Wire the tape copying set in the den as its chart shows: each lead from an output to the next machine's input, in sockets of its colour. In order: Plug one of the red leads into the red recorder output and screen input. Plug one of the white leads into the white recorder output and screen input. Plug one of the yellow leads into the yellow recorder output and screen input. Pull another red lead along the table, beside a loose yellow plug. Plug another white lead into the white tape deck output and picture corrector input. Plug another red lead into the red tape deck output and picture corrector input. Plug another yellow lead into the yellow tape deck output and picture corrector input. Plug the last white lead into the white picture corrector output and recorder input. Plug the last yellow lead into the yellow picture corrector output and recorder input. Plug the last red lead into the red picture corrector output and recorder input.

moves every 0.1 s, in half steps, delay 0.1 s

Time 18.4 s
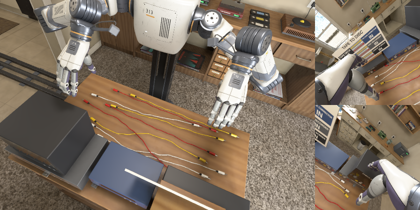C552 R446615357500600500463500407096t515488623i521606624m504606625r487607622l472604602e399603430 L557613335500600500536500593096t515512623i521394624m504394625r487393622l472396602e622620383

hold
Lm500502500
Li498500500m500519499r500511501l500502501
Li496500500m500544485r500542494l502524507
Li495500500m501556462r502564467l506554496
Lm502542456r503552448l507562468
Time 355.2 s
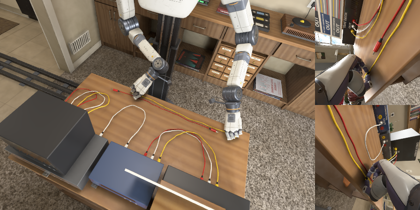C552 R485695414448583521463500407001t517535606i519557607m507544565r490541558l478541552e471636493 L614695356551583477541500591001t518466606i519443607m506457566r490460559l479460553e625617458

Lm500500497r500499498l500499498
R500494498500496502500m500501499r499501499l500501499 L498492498
R502474494502490504500 L492472500498502498500
R502450484502480506500i502486492 L482446498498504496500t501490494i502510494m500499499r500499499l500499499
R495430472502474508500t502511495i502490495m500501499r500501499 L468426495496510494500t500495497i501505497
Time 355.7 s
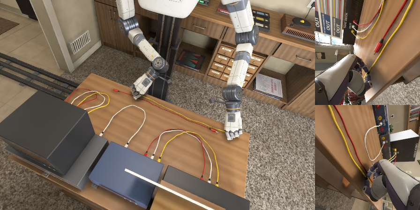C552 R486692413446582519467500406001t517535606i519557608m507545563r490542556l478542551e469637493 L613692356551583476542500591001t518466606i519443607m506457564r490459557l478459552e626615459

R487422458504468510500t502508496i501493496 L454416483494516492500m500498499r500499499
R475420440506466512500e459504465 L439416471492522490500r500499499
R467422429506466512500e453504453 L429418459492528490500
R461422423506466512500t501507496 L425420453490532492500
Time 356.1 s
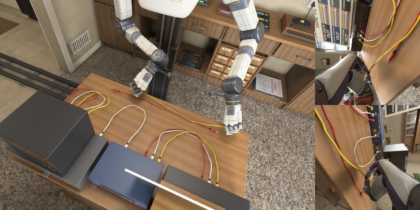C552 R483679406439579510485501401001t517535606i520557608m506545562r490543556l478542551e465637490 L606678353552579468550501587002t518466606i519443607m506455562r490458556l478458551e630612457

R463426425506466512500t501508496i500492496 L425426455490532492500
R467434429506462510500t501510495i501490495m500500501 L429436465492530494500
R471448437506462508500t502512494i502489494 L425448473494530496500
R477462448506464504500t502513493i503487492 L414460484496532500500
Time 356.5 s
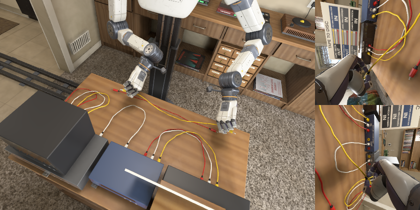C552 R476664391432573499508505400001t517535607i519557608m506545562r490543556l478542551e456637480 L591663344549574453567503574002t518466606i519443607m506455562r490457556l478458551e634609448

R481476458504468502500t502515492i501487491 L398472492498536502500
R485482462504468502500t503515491i500486490 L388482498500540502500
R485486462504466502500t503516491 L384488504502542504500
R487488464506464500500t502514492i503487491m500500499 L384492506504542504500t500493496i501507496
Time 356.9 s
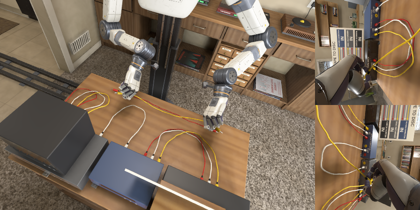C552 R472658381432572485530509405001t516535607i518556609m506545563r490543556l478542551e447636474 L572657341536573442582504557002t518466606i519443607m506455562r490457556l478458551e634608438

R485490464506464498500 L386492506504540504500t501491495i502508495
R485490462506462498500t502516490i503486490 L384492504502540504500t501490494i502510494
R485492462506462498500i503485490 L384492504502540506500t501488493i502511493
R487492462506464498500e439472469 L384492504502542506500t501487493i502513493
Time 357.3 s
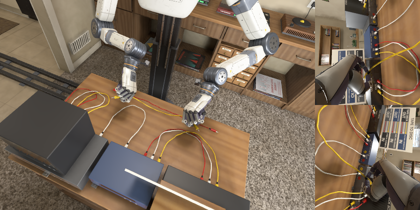C552 R470656373438573470555513418001t516535607i519556608m506545562r490543556l478542551e434631468 L546655342516575435595505529002t518465606i519443607m506455562r490457556l478458551e628609423

R487494464506466498500 L384494504504542504500i503513492
R487498466506468500500 L384496504504542504500
R487508466506468498500 L388504502504540504500t501485491i503515491
R487520464508466498500 L400520500506538504500
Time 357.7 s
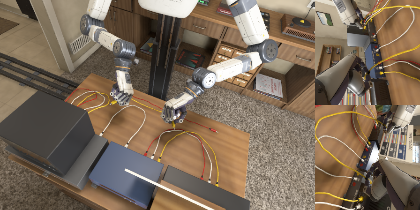C552 R468655366445574461570516431001t516535606i520556609m506545562r490543556l478542551e427627464 L526654343499576435600507506002t518465606i518443608m506455562r490457556l478458551e622609412

R487538462510468498500 L412546496510536504500
R487566462512472498500 L424574491512532504500
R489582464512478496500 L438588487512528502500
R491580470510484498500 L452582487512524502500
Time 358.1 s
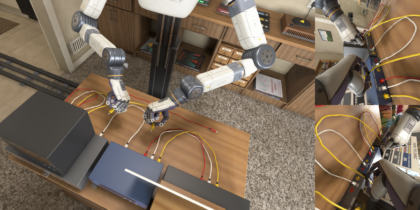C552 R466664358455578456584520450001t515535606i519557609m506545562r490543556l478542551e420622456 L505664343481579442598509480001t517465606i519443608m506455562r490457556l478458551e608606395

R494570478508486498500 L462572487510520500500e439474441
R496564480508488498500 L468566487508516500500e437502469
R494566478508490498500 L466566489508516500500e432534499
R494564474508490498500 L464564485508516500500t502486493i502514492e426550515
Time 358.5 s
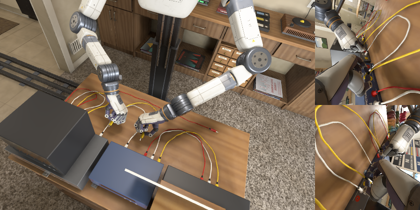C552 R464677354460580456588522458001t515535606i519557609m506545562r490543556l478542551e421620453 L498677340475582449595510469001t517465606i519443608m506455562r490457556l478458551e599603387

R491556472 L470554481506512502500t503488494i502512493e430548519
R489538472 L480540478t502489495i501511494
R494522482t503513493i502486490 L490520484t502493497i501507496r499499499
Rt503512494i502488491
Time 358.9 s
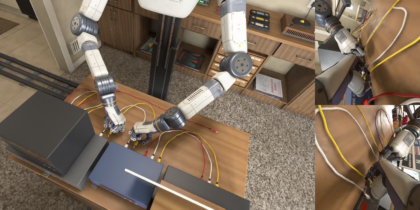C552 R463688348462582458590522463001t515535606i519557609m506545562r490543556l478542551e425619446 L492689336470584455592512462001t517466606i518443608m506455562r490457556l478458551e585612390

Rt502507497i501492495 Lt501492496i502508495r500499500
hold
Ri502492495
hold
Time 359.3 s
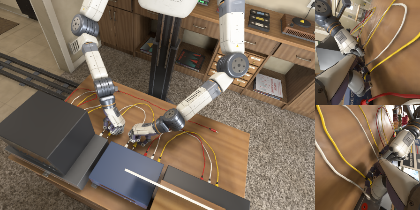C552 R463688348462582458590522463001t516535607i519556609m506545562r490543556l478542551e425619446 L492689336470584455592512462001t517466606i519443608m506455562r490457556l478458551e585612390

hold
hold
Le498508506
Le496518518
